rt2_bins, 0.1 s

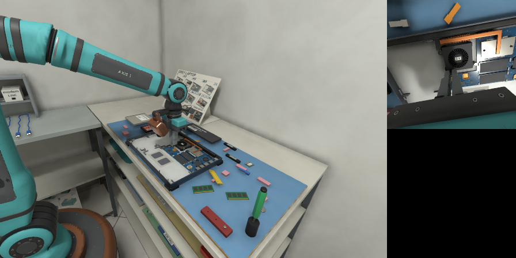R 595 24 44, 0 -1 -100, 26 -97 0, 5. Camera 328 -593 431, 46 78 -43, 87 -49 5

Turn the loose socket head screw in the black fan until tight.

0 128 128 128 128 128 169 209
